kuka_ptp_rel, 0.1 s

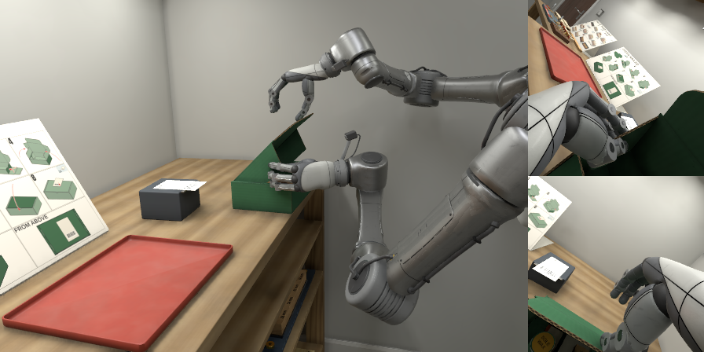R joints 75 49 -56 121 40 -82 70, 682 -60 1089, 33 9 -94, 91 23 34, 52, tips 13 17 134, 25 86 135, 6 86 135, -11 86 131. L joints 35 6 -52 96 -57 -103 159, 653 53 961, 100 -5 -7, -5 -100 0, 0, tips 17 -39 134, 28 -53 134, 6 -55 134, -11 -59 129. Torso joints 634. Base. Camera 87 921 1226, 55 -79 -26, -83 -56 -4

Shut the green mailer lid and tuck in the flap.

R: PTP_REL {A1 -1.16, A2 0.17, A3 -0.30, A4 1.18, A5 -1.18, A6 -0.15, A7 0.60}
R: GRIP(53.2)
R: SET_thumb({thumb_x -0.2, thumb_y -1.3, thumb_z -0.1})
L: GRIP(0.5)
L: SET_index({index_x 0.4, index_y -1.7, index_z 0.9})
